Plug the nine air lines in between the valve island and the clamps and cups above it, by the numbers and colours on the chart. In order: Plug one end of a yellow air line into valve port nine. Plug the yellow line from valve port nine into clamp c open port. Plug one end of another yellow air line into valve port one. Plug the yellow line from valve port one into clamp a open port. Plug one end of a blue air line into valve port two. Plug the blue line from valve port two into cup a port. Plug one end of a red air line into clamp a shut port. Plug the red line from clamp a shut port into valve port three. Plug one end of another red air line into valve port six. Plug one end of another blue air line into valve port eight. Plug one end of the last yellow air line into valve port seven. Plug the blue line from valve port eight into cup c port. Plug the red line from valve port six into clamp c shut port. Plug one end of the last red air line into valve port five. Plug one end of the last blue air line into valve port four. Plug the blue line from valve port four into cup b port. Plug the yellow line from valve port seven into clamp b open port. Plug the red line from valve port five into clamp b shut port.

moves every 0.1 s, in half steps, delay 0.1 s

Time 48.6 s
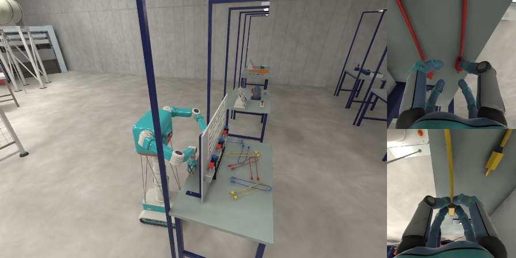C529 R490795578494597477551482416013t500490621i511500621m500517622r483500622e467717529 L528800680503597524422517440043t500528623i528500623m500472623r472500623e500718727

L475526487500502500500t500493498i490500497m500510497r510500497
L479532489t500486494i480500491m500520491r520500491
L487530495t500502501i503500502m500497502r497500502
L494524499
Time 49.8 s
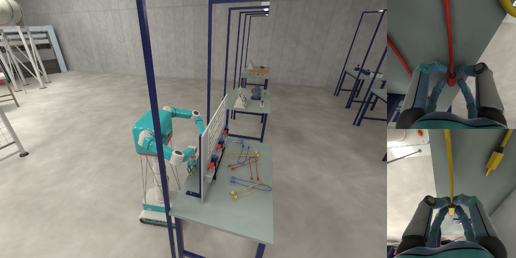C529 R490795578495597477551482416013t500490621i511500621m500517622r483500622e467717529 L523807676503597523422517440030t500519621i519500621m500475624r475500624e499723725

L501504507t500498501i497500501m500506499r506500499
L499510506t500497501i496500501m500506500r506500500
Lt500497501i496500501m500506500r506500500
Lt500498501i497500501m500500499r500500499
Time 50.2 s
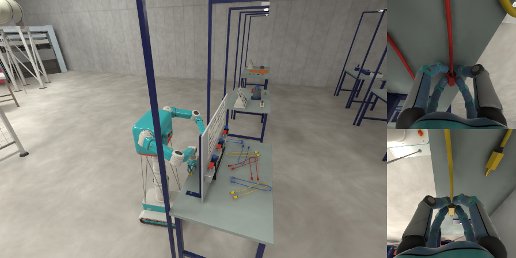C529 R490795578495597477551482416013t500490621i511500621m500517622r483500622e467717529 L524807677503597523422517440022t500516622i516500622m500481623r480500623e499723725

Lt500497501i496500500m500500499r500500499
L499510506t500497501i496500500
Lt500502501i500500501m500502500r502500500
Lt500490494i483500490m500520491r520500491
Lt500479485i469500475m500535477r535500477
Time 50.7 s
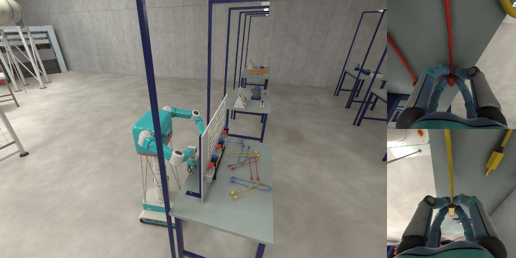C529 R490795578495597477551482416013t500490621i511500621m500517622r483500622e467717529 L524807676503597523422517440018t500512622i512500623m500480623r480500623e499723725

L499508506t500472477i462500462m500541464r541500464
Lt500473478i463500463m500539465r540500465
Lt500474479i463500465m500539466
L499504506
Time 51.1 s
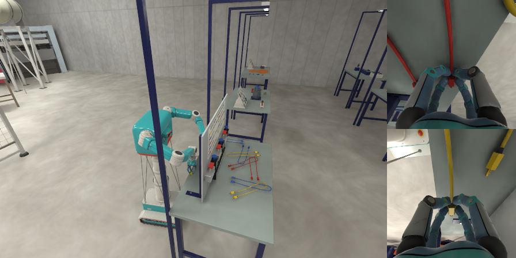C529 R490795578495597477551482416013t500490621i511500621m500517622r483500622e467717529 L524807677503597524422517440013t500510621i510500621m500483622r483500622e499723725

L499498506
L499486506
L498472504
L500458500t500479485i469500474m500534474r535500474e504470509
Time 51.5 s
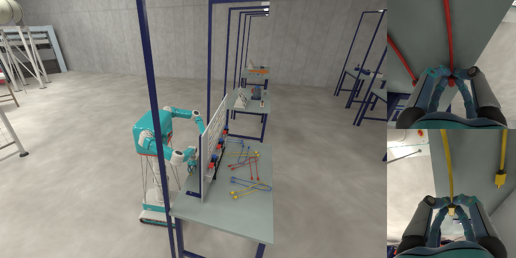C529 R490795579494597477551482416013t500490621i511500621m500517622r483500622e467717529 L524806677503597524422517440013t500510621i509500621m500483622r483500622e499722725

L500454500t500482488i472500479m500531479r531500479
L498468499
hold
L497496501
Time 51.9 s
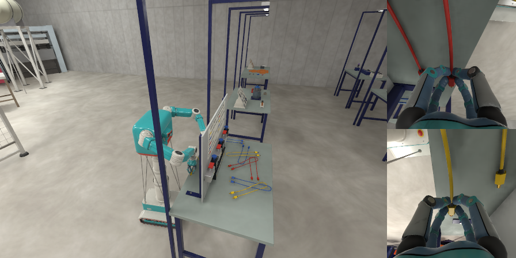C529 R490795578495597477551482416013t500490621i511500621m500517622r483500622e467717529 L524799677503597524422517440013t500510621i510500621m500483622r483500622e500717727

hold
hold
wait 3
R500494500 L498496499
R499480502498494499500 L498482499500506500500
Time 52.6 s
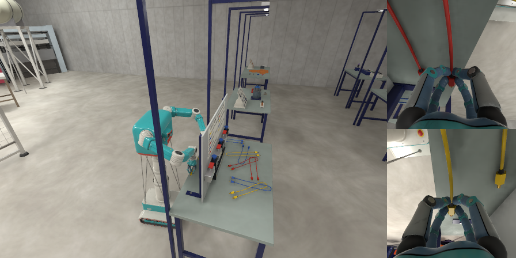C529 R490795579494597477551482416013t500490621i511500621m500517622r483500622e467717529 L524799677503597524422517440013t500510621i510500621m500483622r483500622e500717727

R497458501498484499500 L498460499501512498500
R497424501497472501500 L499428502501522498500
R496394500497464501500 L497404501503532499500
R497378501496458500500e498418486 L497386501504538500500
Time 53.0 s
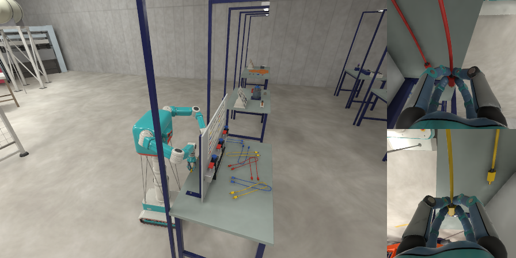C529 R491784579498597475563481424013t500490621i511500621m500517622r483500622e467712528 L524788677506597524415518450013t500510621i510500621m500483622r483500622e500712729

R496374500496454500500e497414492 L496380500504540500500
R495370502495452502500 L498378499504542497500
R495370502493454501500 L497378501504542497500
R490372502492454498500t500521485i470500475m500465474r534500474 L496378500505540498500e486426513
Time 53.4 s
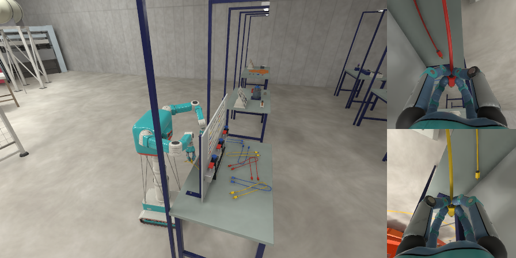C529 R490753579509596472587479454013t500491621i510500621m500517622r483500622e465689525 L524759677516596523404520482013t500510621i510500621m500483622r483500622e499693734

R486372502492452498500t500518487i473500479m500468478r531500478 L492378498505542498500
R481372502491452495500i473500480 L484380496506544496500
R478372504490452493500t500521485i470500476m500465474r534500474e466418496 L480378494506544492500
R475374505488450492500t500518487i473500479m500469478r531500478e454406499 L477380493507544490500
